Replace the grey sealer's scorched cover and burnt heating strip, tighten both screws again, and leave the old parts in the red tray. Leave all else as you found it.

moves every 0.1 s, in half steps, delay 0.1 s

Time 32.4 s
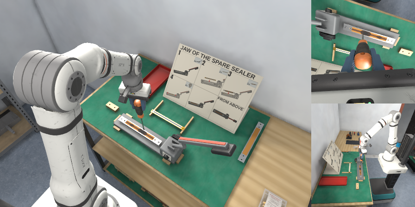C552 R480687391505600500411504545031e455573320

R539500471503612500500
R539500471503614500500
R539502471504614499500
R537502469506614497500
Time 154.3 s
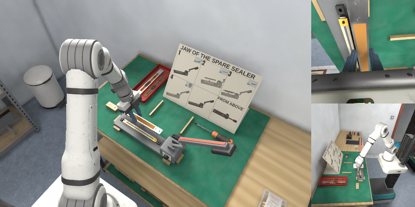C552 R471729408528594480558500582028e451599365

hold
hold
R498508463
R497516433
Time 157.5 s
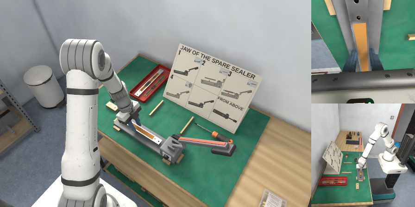C552 R471735398526595481558501581028e452598364

R500506500
R500504500
hold
hold
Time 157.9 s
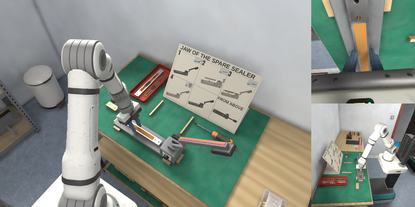C552 R471736398526595481558500581028e453598364

R500504500500500500510
hold
hold
hold
hold
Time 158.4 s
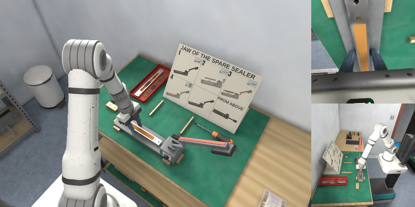C552 R471737398526595481558500581038e453599365

hold
R500478500
R499458501497492500483
R489454508490456504500
R480462519482416507500
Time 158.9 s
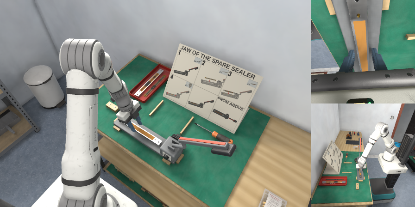C552 R471731399526595481553502585037e451595361

R474474528476396507500
R471482531474394505500
R470486532474394505500
R470488532473394504500
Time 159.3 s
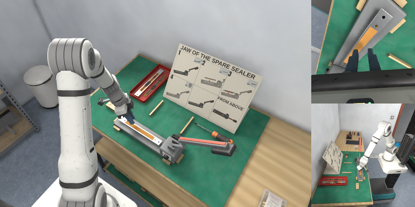C552 R465725405534593488480519596021e445593359

R471490531472394502500
R470494532472394500500
R468496533470394498500
R468496533470396495500
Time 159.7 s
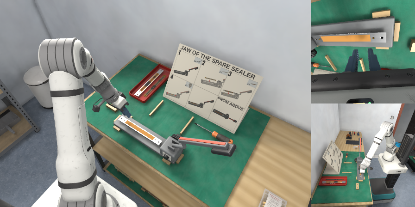C552 R457724413539592499414536537021e440593359

R467498532470396492500
R467500532469394491500
R466502533470394490500
R467504535472396488500
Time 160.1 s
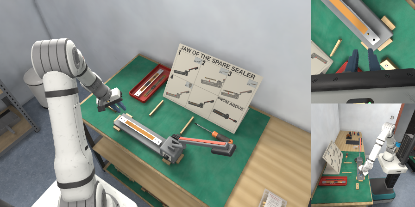C552 R450724420541591511420541457021e436594359

R467506535472396485500
R464508535472396483500
R463510533473396478500
R464510535475396477500
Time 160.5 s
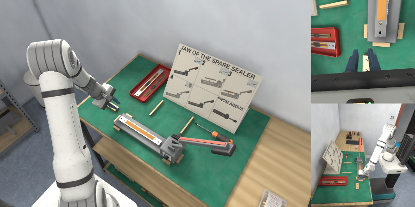C552 R443725426539589522471535411021e432597361

R464512535475396477500
R464516535476398476500
R461522535478398471500
R463526533481402471500
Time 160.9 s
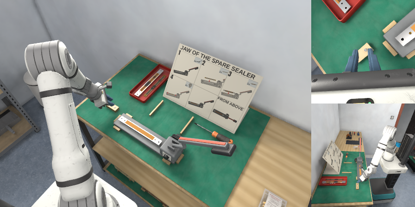C552 R436728434534588534549515414021e429600364

R474522522488430479500
R487516510495462489500
R496508504497484497500
hold
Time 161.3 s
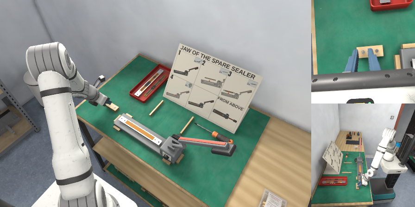C552 R431733438528587541583500444021e427603366

R500500500500500500500
hold
R500502500
R507514507
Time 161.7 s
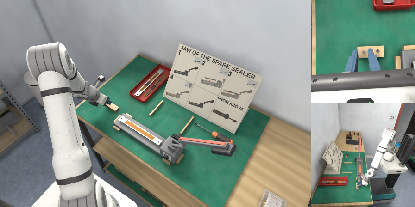C552 R430733438528587541583500444021e427603366

R513524513
R507524510
R501514504
R500504500
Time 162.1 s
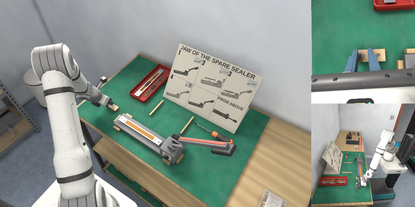C552 R432738440528587541583500444021e428606370

hold
hold
R499500499500500500487
hold
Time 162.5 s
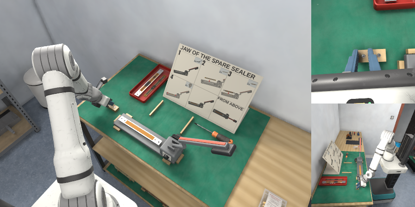C552 R432738440528587541583500444021e428606370

hold
R500500500
hold
R500500500500500500497
hold
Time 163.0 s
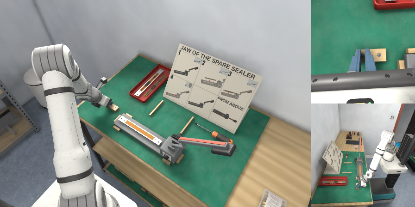C552 R432738440528587541583500444008e428606370

hold
R500494500
R500488500
R500480500
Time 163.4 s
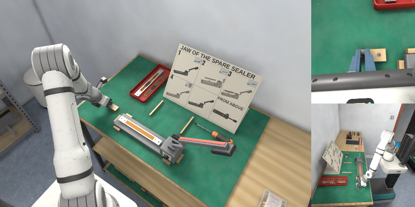C552 R432737440528587541583500444008e428606369

R503474494
R519466465500506500500
R536462434500510500500
R549470413500512500500
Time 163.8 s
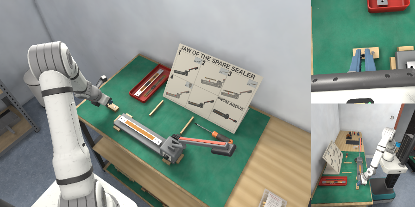C552 R436730433529587540581500441008e430598363

R554484406500514500500
R551496409500512500500
R544502419500510500500
R528506448500508500500
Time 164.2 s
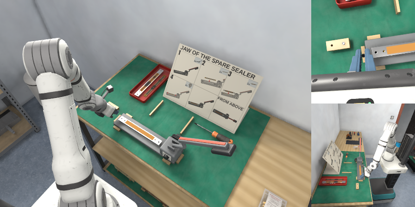C552 R447728414532587538576500435008e435591355

R513506479
R504504496
hold
R500500497499500499500
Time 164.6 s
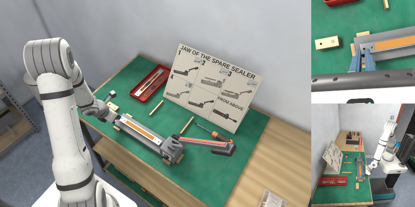C552 R449729411533587537574500433008e436591355

hold
R500500500
R503502503
R513508513
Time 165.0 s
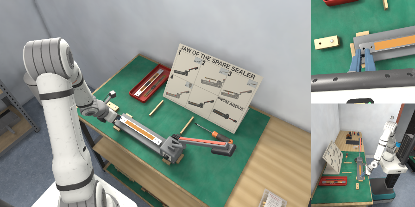C552 R449729411534587537574500433008e436591355

R522514520
R518512516
R506508506
R499506499
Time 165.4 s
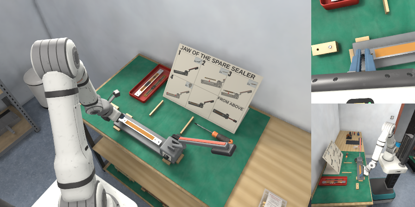C552 R452731414534587537574500433008e437593359

R500506500
R500506500
R500506500
hold
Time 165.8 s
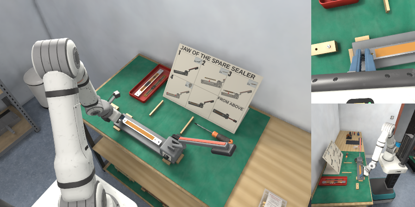C552 R452732414534586537574500433008e437594359

hold
R500502500500500500510
hold
hold
hold
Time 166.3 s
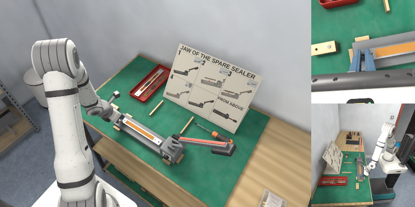C552 R452732414534586537574500433012e437594360

hold
R500500500
hold
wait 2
R497484497
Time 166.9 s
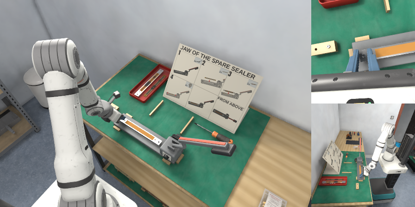C552 R452733414534586537574500433018e437595360

R491470503500500500503
R470470532499494501500
R449482568499490501500
R442506587500488500500
